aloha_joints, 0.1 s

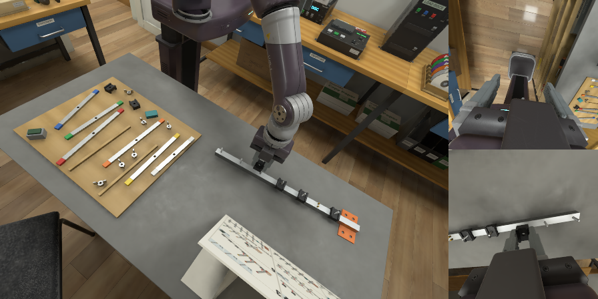R joints 28 56 17 62 0 45 57, 513 -428 78, 0 0 -100, -100 -9 0, 25. L joints -29 9 3 114 0 54 30, 350 25 321, 0 0 -100, 0 -100 0, 94. Torso joints 807. Base. Camera 530 -801 593, -20 54 -81, 82 55 16
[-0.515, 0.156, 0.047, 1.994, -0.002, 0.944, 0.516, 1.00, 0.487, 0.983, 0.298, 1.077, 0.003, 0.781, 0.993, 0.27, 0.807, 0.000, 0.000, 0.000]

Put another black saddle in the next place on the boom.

[-0.515, 0.155, 0.047, 1.994, -0.002, 0.945, 0.517, 1.00, 0.470, 1.011, 0.286, 1.047, 0.010, 0.790, 1.005, 0.01, 0.807, 0.000, 0.000, 0.000]
